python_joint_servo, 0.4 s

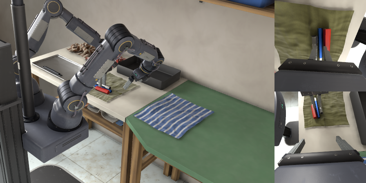R joints 25 22 13 98 9 64 -106, 446 -231 120, 0 54 -84, 100 0 0, 110. L joints -23 46 10 95 -30 54 -37, 439 -13 35, 0 -1 -100, -100 0 0, 20. Torso joints 417. Base. Camera -753 -1172 919, 70 53 -49, 63 -77 7
right.servo_j([0.433, 0.377, 0.228, 1.705, 0.153, 1.116, -1.858])
right.gripper.move(0.110)
left.servo_j([-0.408, 0.805, 0.181, 1.662, -0.530, 0.944, -0.651])
left.gripper.move(0.020)
torso.move(0.417)
base.move(0.000, 0.000, 0.000)

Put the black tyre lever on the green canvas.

left.servo_j([-0.413, 0.766, 0.190, 1.664, -0.523, 0.979, -0.663])
left.gripper.move(0.025)
